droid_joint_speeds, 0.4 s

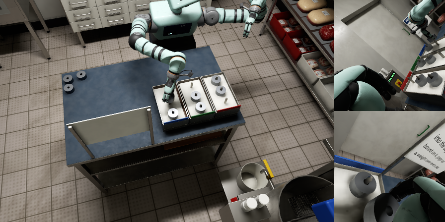R joints 130 46 -89 61 114 -114 120, 717 -171 995, 0 0 -100, 74 -67 0, 48, tips 12 9 104, 18 70 105, 3 69 105. L joints 44 90 35 115 130 -95 44, 471 311 1117, 38 -22 -90, -78 45 -44, 24, tips 12 -21 105, 18 -57 105, 4 -57 105. Torso joints 94. Base. Camera 1411 -333 2075, -49 10 -87, 20 98 0

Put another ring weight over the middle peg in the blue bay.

[-0.03, 0.03, -0.01, 0.10, -0.05, 0.04, 0.03, 0.59, 0.000, 0.000, 0.000, 0.000, 0.000, 0.000, 0.000, 0.000, 0.000, 0.00, 0.00, 0.00, 0.00, 0.00, 0.00, 0.00, 0.71, 0.000, 0.000, 0.000, 0.000, 0.000, 0.000, 0.000, 0.000, 0.000, 0.000, 0.000, 0.000, 0.000]
